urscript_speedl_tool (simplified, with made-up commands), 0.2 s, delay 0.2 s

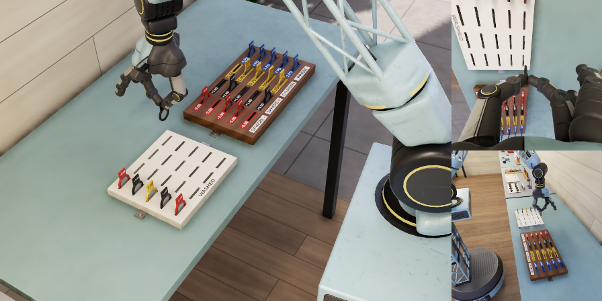R -184 848 1077, -9 99 6, -84 -10 53, 0, tips 0 -11 175, 30 102 173, 0 10 177, -30 102 173. Camera 996, -3 69 73, 100 4 0

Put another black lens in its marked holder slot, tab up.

speedl(in_tool([-0.248, 0.003, 0.000, 0.00, 0.00, 0.00]), a=5)
rq_move(255)
set_thumb([0.000, 0.000, 0.000])
set_index([0.000, -0.005, 0.004])
set_middle([0.000, 0.000, 0.000])
set_ring([0.000, 0.000, 0.000])
